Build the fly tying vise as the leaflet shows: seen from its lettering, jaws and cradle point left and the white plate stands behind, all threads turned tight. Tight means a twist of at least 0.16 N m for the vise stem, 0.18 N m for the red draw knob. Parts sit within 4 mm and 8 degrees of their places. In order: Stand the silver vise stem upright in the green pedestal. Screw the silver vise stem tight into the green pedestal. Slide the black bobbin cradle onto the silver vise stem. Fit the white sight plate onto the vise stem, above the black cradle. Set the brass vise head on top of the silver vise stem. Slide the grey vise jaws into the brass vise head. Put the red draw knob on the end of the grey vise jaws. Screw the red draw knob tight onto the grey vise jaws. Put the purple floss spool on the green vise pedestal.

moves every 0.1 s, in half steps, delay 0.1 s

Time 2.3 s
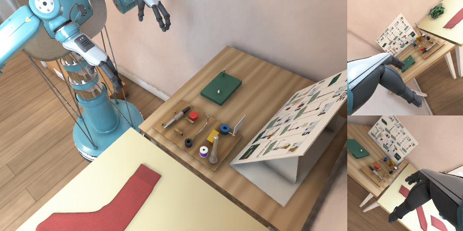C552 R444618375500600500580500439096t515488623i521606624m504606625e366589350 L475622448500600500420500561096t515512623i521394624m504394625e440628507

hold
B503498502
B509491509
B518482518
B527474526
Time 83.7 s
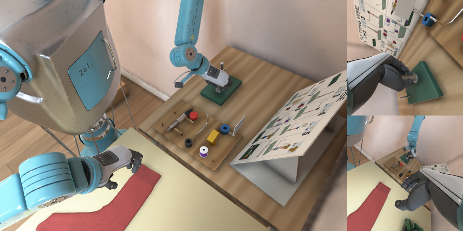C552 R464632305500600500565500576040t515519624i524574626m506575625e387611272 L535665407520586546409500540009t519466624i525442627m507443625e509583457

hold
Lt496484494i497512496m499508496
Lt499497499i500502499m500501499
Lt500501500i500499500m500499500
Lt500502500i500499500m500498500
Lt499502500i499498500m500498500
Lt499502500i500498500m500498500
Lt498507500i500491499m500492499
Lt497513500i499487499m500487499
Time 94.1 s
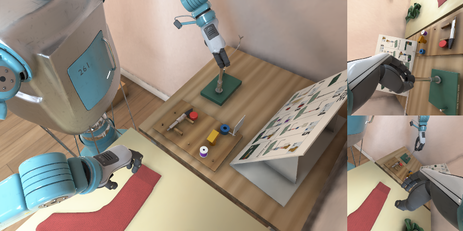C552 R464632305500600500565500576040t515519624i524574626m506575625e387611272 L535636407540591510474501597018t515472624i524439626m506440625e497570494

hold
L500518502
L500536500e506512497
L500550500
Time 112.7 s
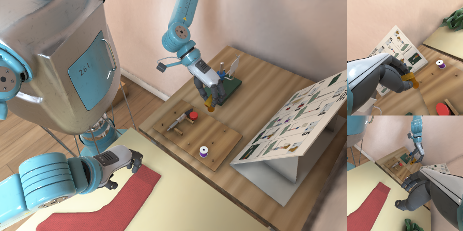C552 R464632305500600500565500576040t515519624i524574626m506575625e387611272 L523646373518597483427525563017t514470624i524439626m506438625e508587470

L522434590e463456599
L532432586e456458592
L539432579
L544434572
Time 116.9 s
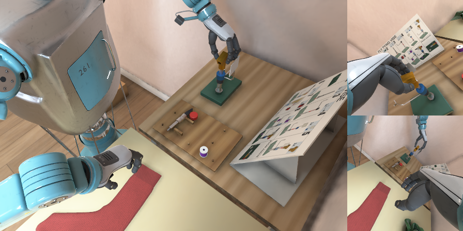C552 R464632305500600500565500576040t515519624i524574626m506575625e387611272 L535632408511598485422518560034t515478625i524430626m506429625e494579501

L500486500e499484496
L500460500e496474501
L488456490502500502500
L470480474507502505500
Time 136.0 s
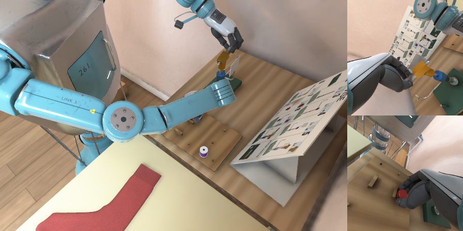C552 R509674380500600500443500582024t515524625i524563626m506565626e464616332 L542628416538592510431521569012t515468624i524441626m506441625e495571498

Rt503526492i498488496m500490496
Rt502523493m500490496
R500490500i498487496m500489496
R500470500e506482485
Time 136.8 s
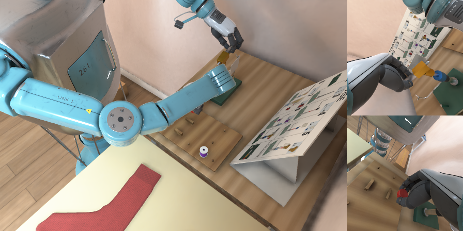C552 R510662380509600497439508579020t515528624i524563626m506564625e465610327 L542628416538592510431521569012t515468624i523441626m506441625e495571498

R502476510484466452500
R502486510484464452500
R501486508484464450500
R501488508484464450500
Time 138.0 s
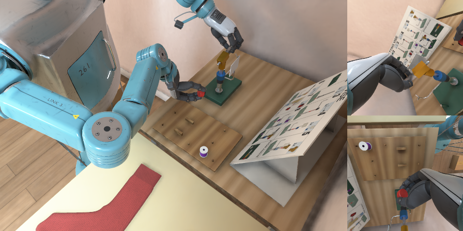C552 R515650385591540513459590514020t515528624i524563626m506564625e462603312 L542628416538592510431521569012t515468624i523441626m505441625e495571498

R509490503484464450500
R511492502484464448500
R511492504484464448500
R511490504484464450500
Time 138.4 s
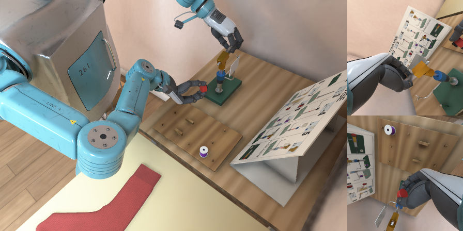C552 R517646387593504538498600494020t515528624i524563626m506564625e460604307 L542628416538592510431521569012t515468624i523441626m505441625e495571498

R512488502484464450500
R514488502482466448500t503520494i498489496m499491496
R515490504477470447500t502517495i498490497m500492497
R515490508473478448500t503519494i498489496
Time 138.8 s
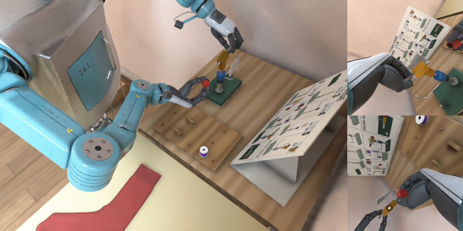C552 R519643389577479561537592485020t515528624i524563626m506564625e455607302 L542628416538592510431521569012t515468624i523441626m505441625e495571498

R516488510467488448500t503521493m500491496
R516490514464500449500
R517490516462510449500
R515492516462518451500i497488496
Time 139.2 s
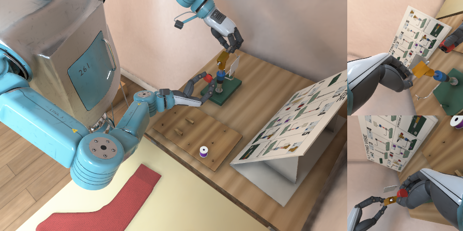C552 R521641391562470572568566469020t516528624i525563625m506564625e456611304 L542628416538592510431521569012t515468624i523441626m505441625e495571498

R513494516460520454500t502522493i497487496m500490496
R513492516460520454500e504540548 Lt505482494i498511496m500507497
R515492516462520455500e497546543
R514494514465520457500
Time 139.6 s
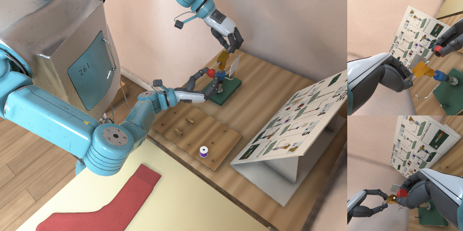C552 R524639395562469572579527445020t516528624i524563626m506564625e458617314 L542628416538592510431521569012t515468624i523441626m506441625e495571498

R512496512468518463500
R508496511475514470500
R505498505485508480500
hold
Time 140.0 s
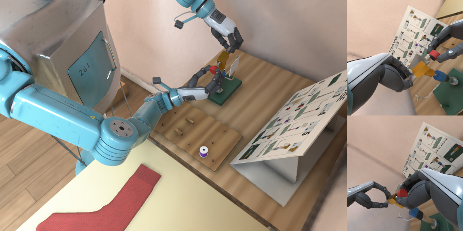C552 R526638398562469572574494433020t516528624i524563626m506564625e459622323 L542628416538592510431521569012t515468624i523441626m506441625e495571498

hold
R500500502500500500500
hold
hold
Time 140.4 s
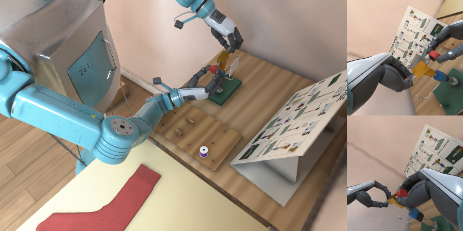C552 R526638398562469572574491433020t516528624i524563626m506564625e459622324 L542628416538592510431521569012t515468624i523441626m506441625e495571498

hold
R502500500
R505500503504496497500
R507498507503496495500
R508498509
R507498507t501522492
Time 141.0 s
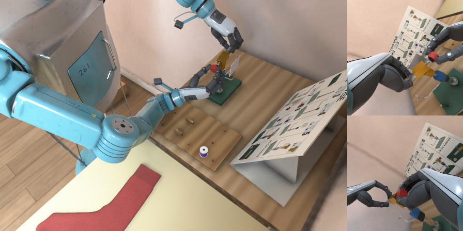C552 R527638399560467573575491434020t516528624i524563626m506564625e459623325 L542628416538592510431521569012t515468624i523441626m506441625e495571498

R507498507
R508496509
R508496509
R505498505
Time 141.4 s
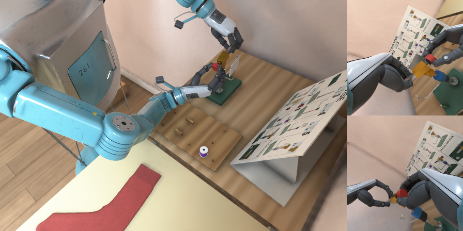C552 R529637400560466573575491434020t516528624i524563626m506564625e460623327 L542628416538592510431521569012t515468624i523441626m506441625e495571498

R500500500 L500500500
hold
hold
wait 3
R500502502512494512500t501518495i498489496m500493498
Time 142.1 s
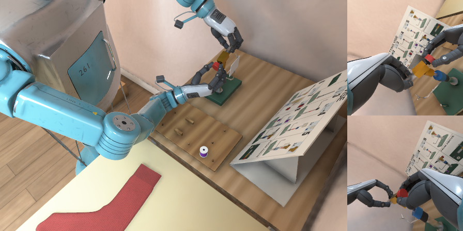C552 R529637400560466572575491434020t516528624i524563626m506564625e460622327 L542628416538592510431521569012t516468624i523441626m506441625e495571499

R500502502525488528500t500515496i499490496m500494498
R500502502542478550500t500513497i499491497m500495499 Lt503482493
R500500502557472568500t501513497
R500500502565468577500t502514497i498492498e493472442
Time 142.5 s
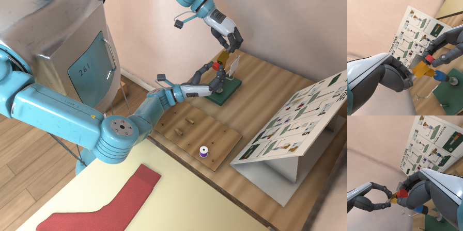C552 R529637400561466572579517441021t514527624i525562625m506564625e459622323 L542628416538592510431521569012t516468624i523441626m506441625e495571499

R500500502567468576500t503516496m500494498
R500500502567468576500
R498500502567468578500t504516496
R498498502565466579500
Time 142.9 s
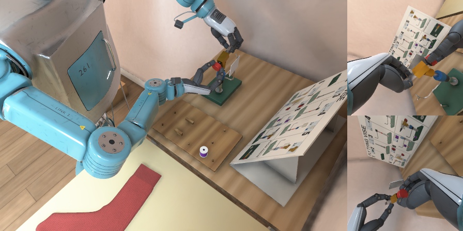C552 R529637400564466569560578482021t514527624i525562625m507565625e457616311 L542628416538592510431521569012t515468624i523441626m506441625e495571498

R500500502565466579500
R500500502567468578500
R500500502567468578500
R500498502567468576500
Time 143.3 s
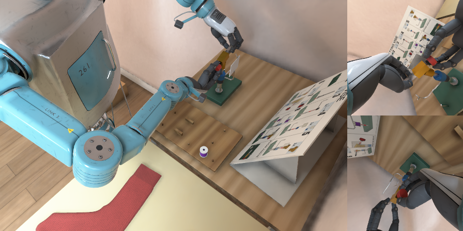C552 R529637400566470569506594535021t515527624i525563626m507565625e457607303 L542628416538592510431521569012t515468624i523441626m506441625e495571498

R500498502567468576500
R502498500567468578500
R502498500567466578500
R502500502567468576500
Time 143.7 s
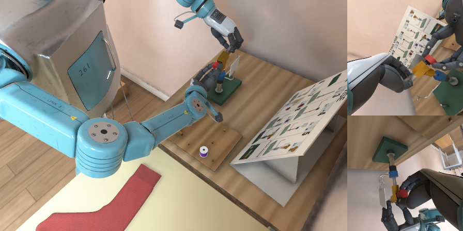C552 R529637400567474570450554568021t515528624i525563626m507565625e461601308 L542628416538592510431521569012t515468624i523441626m506441625e495571498

R500500502562470571500
R500500502540480546500
hold
R500502502504500501500
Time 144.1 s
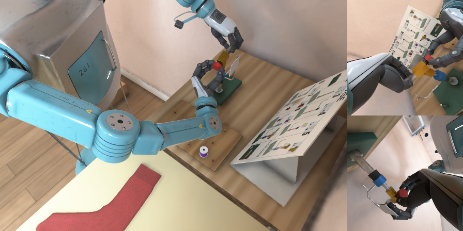C552 R529637400564476573424494565021t516528624i525563626m507565625e463611320 L542628416538592510431521569012t515468624i523441626m506441625e495571498

hold
hold
R500502500501500494500t501507498i499495498m500497499
R498504498500500486500t501500500i500500501m500499500
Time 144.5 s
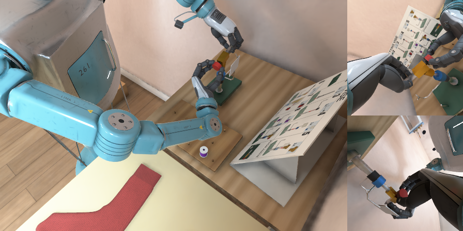C552 R529637400564475573424492564021t516528624i525563626m507565625e463612321 L542628416538592510431521569012t515468624i523441626m506441625e495571498

R500502498490506477500t500499500i500501500m500501500
R500502500477512469500t500499500i500502500m500502500
R500502500455522446500t499499500i500502500m500503500e497448446
R500502500435530425500t499498500i500503500m500503500
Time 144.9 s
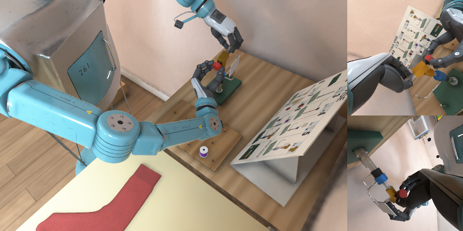C552 R529637400562471572425505566024t516526625i525564626m507565625e463611318 L542628416538592510431521569012t515468624i523441626m506441625e495571498

R500500498426534415500t499496500i499507500m500504500
R498498500423536411500t499496500i499505500
R500500500423536411500t499498500
R500502500423536413500t500501500
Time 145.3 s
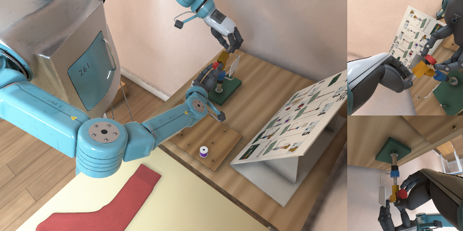C552 R529637400562470572468575558033t516522625i524570626m507570625e460601305 L542628416538592510431521569012t515468624i523441626m506441625e495571499

R502502498423536413500i500500499 Lt503483495i499511496
R502500498423538413500
R502498500425538411500
R502500500425538411500
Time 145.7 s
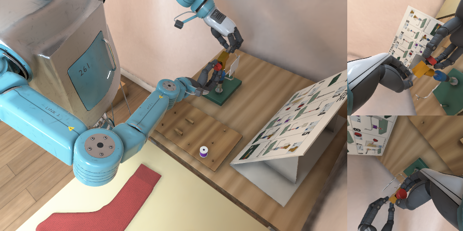C552 R529637400562471573535593507033t515523625i524570625m507571625e457608305 L542628416538592510431521569012t516468624i524441626m506441625e495571499

R500502500425538413500
R500502502427536412500
R500504502425536413500
R500502502430534416500
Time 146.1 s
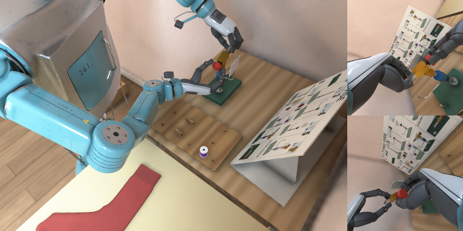C552 R529637400562471573576543452032t515523625i524571625m507571625e460616317 L542628416538592510431521569012t516468624i524441626m506441625e495571498

R498500502457522446500
R498500500485508480500
hold
hold
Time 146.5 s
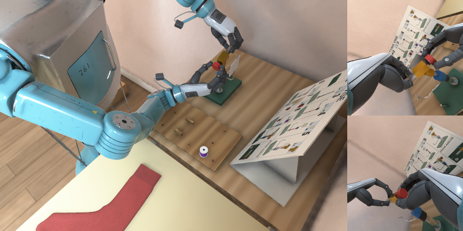C552 R529637400562470573574492433032t515523625i524571625m507571625e461621326 L542628416538592510431521569012t516468624i524441626m506441625e495571498

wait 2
R502498500t500503500i500498500m500497500
R502496498t500506500i500496500m500495500
R502496498500498502500m500495500
Rt500505500i500496500m500495500
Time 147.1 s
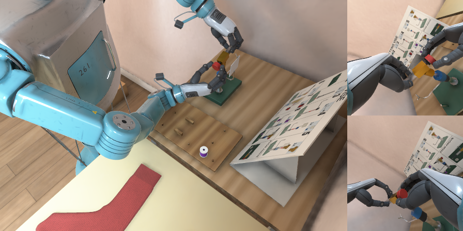C552 R529636400562471573574492433028t516525625i524569625m507569625e461620326 L542628416538592510431521569012t516468624i524441626m506441625e495571498

R500500500503498504500t500500499i500496501m500499500
R500500500505498505500i500496500
R500500500510494513500i500495500m500500499
R500500500520490525500i500494500
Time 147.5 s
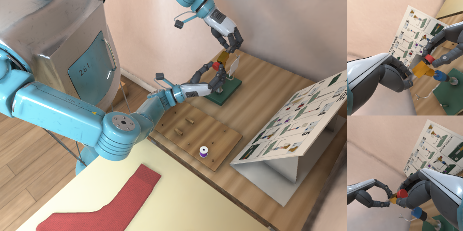C552 R529636400562471573575495434025t515525624i524564626m507567626e461620325 L542628416538592510431521569012t516468624i524441626m506442625e495571498

R502500500542480550500t500503499i499498499m500498499
R502502500563470575500t501509499i499497499m500495499
R500502500573466588500t502510498
R498500500575464591500t502511498i499496499
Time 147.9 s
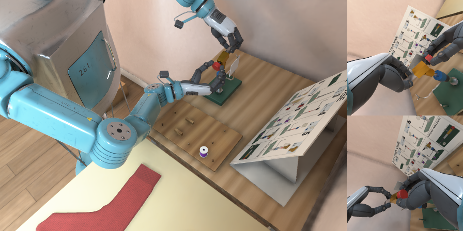C552 R529637400562471573577539450024t514525624i524562625m507566625e459617317 L542628416538592510431521569012t516468624i524441626m506442625e495571498

R498500502575464589500t502511497i499495498m499495498
R500500502575464589500t502512497i499494498m499494498
R498502502575464591500t502514497i498493498m499493498
R498500500575464591500m500493498
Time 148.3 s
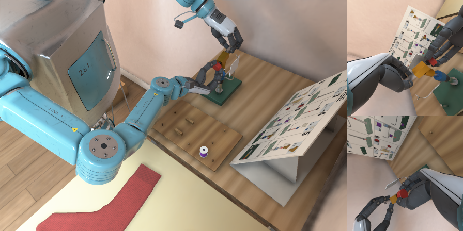C552 R529637400562471573537593505022t515527624i524563625m506565625e457609305 L542628416538592510431521569012t515468624i524441626m506441625e495571498

R500498500575464589500
R500498500577464589500m500493497
R500498500577464589500
R500496500577464589500
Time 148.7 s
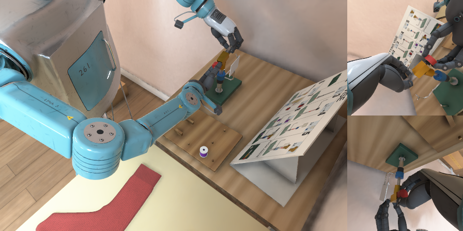C552 R529637400563472573469577556021t515528624i524563626m506566625e460598306 L542628416538592510431521569012t516468624i525441626m506442625e495571498

R498496500577462589500
R498496500572466582500
R498496500547478551500t500512497i499490497
R498496500519492519500
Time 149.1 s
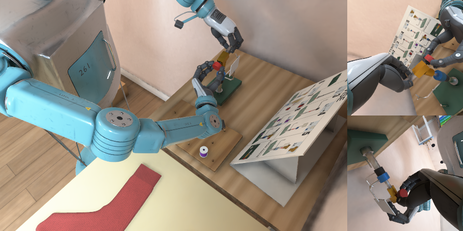C552 R529637400562472573425506566021t517528624i524564626m506566625e464609320 L542628416538592510431521569012t516468624i525441626m506442625e495571498

hold
Rt498513496i498491497
R500498498
R500498498500500498500t499506499i499496499m500497499
R500498498497502496500t501500500i500500501m500500501
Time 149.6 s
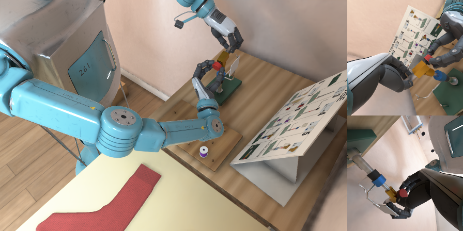C552 R529637400562472573423494563021t517528624i525563626m506565625e464612323 L542628416538592510431521569012t516468624i525441626m506442625e495571498

R500498500490504487500t500499500i500501500m500501500
R500498500480508477500t500499500i500501500m500502500
R500500500465516459500t499498500i500502499m500502499
R500502500445528436500t499497500i500502500m500503500e494436436
